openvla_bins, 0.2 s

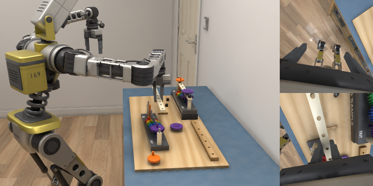R 91 23 1444, 2 94 34, 100 -5 6, 21. L -262 -245 1684, 1 94 33, 70 22 -67, 110. Base. Camera 610, -1 -94 -33

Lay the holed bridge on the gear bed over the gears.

122 131 90 128 125 128 1 128 128 128 128 128 128 255 128 128 128
